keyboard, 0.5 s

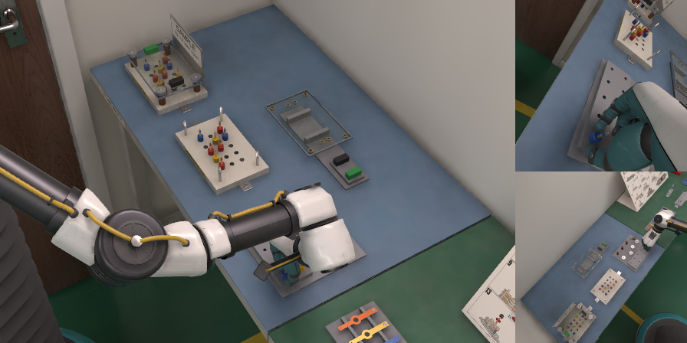R 44 1110 770, 0 100 0, -43 0 90, 10, tips 15 29 125, 15 65 126, 7 43 74, -10 40 66, -22 39 60. Base. Camera 1145, 0 74 68, 100 1 0

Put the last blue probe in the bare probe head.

> x9 thumb 0 6 0 index 1 -6 0
